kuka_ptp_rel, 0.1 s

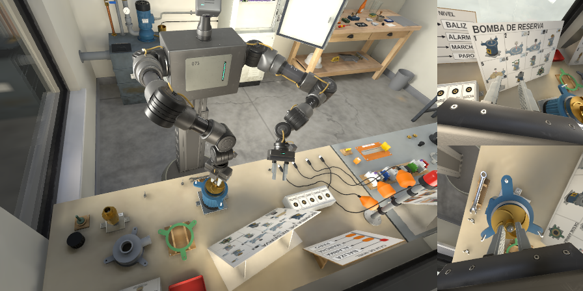R joints 104 4 -127 95 -53 11 -125, 514 -75 195, 0 0 -100, 82 57 0, 23. L joints 78 46 -95 115 -31 -44 -70, 618 179 259, 73 -31 -61, -39 -92 0, 36. Torso joints 873. Base. Camera 985 -350 1082, -57 31 -76, 36 93 11

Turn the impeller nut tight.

; hold
